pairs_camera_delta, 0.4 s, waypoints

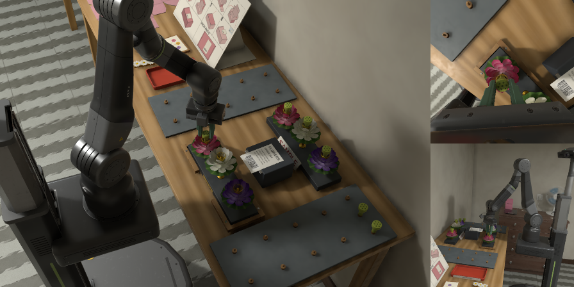R -29 -33 1535, 0 65 76, 97 20 -17, 25. Base. Camera 2060, 0 -65 -76

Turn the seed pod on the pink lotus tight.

position x=-1 y=+0 z=+0 rotation rx=-0.1 ry=+10.7 rz=+12.5 grip=+15 | base forward=+0 left=+0 turn_left=+0.0
